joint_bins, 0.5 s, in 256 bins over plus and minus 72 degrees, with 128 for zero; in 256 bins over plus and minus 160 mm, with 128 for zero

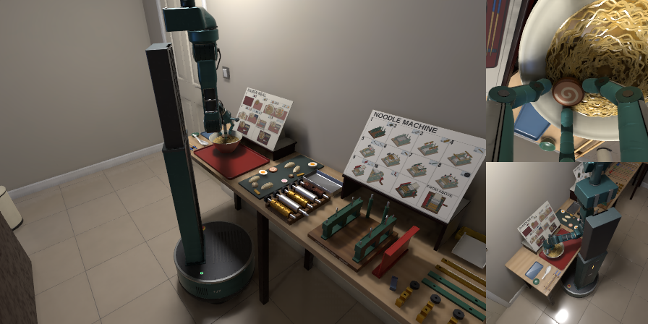R joints -89 -8 109 -35 -74 -117, 148 314 95, 0 12 -99, -87 -50 -6, 49, tips 0 -33 152, 29 17 152, -28 16 152. Torso joints 833. Base. Camera 97 -1342 836, 8 86 -50, 99 -12 -5

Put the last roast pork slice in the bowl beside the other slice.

137 122 154 126 105 124 94 128 126 128 130 129 128 126 129 128 128 128 128 128
